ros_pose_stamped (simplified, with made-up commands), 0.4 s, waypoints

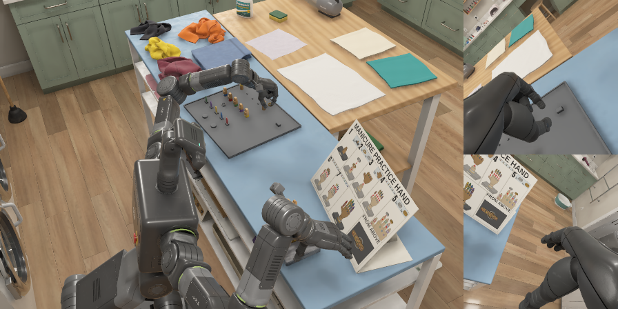R 412 -399 322, 0 0 -100, 100 0 0, 96, tips 15 -12 123, 21 106 124, 4 106 125, -13 107 122, -28 104 102. L 533 432 155, 6 2 -100, -96 -27 -6, 7, tips 15 -31 124, 16 -63 125, 7 -43 74, -10 -40 66, -22 -39 59. Base. Camera 90 -1026 1296, 14 72 -68, 97 -23 -5
right_pose: {position: {x: 0.4116, y: -0.3993, z: 0.3224}, orientation: {x: 0.707, y: 0.707, z: 0.002, w: 0.000}}
right_gripper: {position: 0.0960}
right_thumb: {thumb_x: 0.0150, thumb_y: -0.0120, thumb_z: 0.1231}
right_index: {index_x: 0.0211, index_y: 0.1056, index_z: 0.1242}
right_middle: {middle_x: 0.0040, middle_y: 0.1063, middle_z: 0.1253}
right_ring: {ring_x: -0.0125, ring_y: 0.1067, ring_z: 0.1216}
right_little: {little_x: -0.0281, little_y: 0.1044, little_z: 0.1022}
left_pose: {position: {x: 0.5328, y: 0.4322, z: 0.1554}, orientation: {x: -0.797, y: 0.604, z: -0.018, w: 0.023}}
left_gripper: {position: 0.0072}
left_thumb: {thumb_x: 0.0149, thumb_y: -0.0309, thumb_z: 0.1238}
left_index: {index_x: 0.0155, index_y: -0.0628, index_z: 0.1252}
left_middle: {middle_x: 0.0066, middle_y: -0.0434, middle_z: 0.0737}
left_ring: {ring_x: -0.0100, ring_y: -0.0402, ring_z: 0.0660}
left_little: {little_x: -0.0216, little_y: -0.0395, little_z: 0.0594}
base: {forward: 0.0000, left: 0.0000, turn_left: 0.000}

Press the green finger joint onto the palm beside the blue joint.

right_pose: {position: {x: 0.4120, y: -0.3987, z: 0.3225}, orientation: {x: 0.707, y: 0.707, z: 0.002, w: 0.000}}
left_pose: {position: {x: 0.5562, y: 0.5817, z: 0.1027}, orientation: {x: -0.801, y: 0.597, z: -0.019, w: 0.028}}
left_gripper: {position: 0.0070}
left_thumb: {thumb_x: 0.0148, thumb_y: -0.0307, thumb_z: 0.1238}
left_index: {index_x: 0.0152, index_y: -0.0624, index_z: 0.1251}
left_middle: {middle_x: 0.0065, middle_y: -0.0435, middle_z: 0.0733}
left_ring: {ring_x: -0.0100, ring_y: -0.0399, ring_z: 0.0656}
left_little: {little_x: -0.0210, little_y: -0.0395, little_z: 0.0588}
base: {forward: 0.0000, left: -0.0001, turn_left: 0.000}
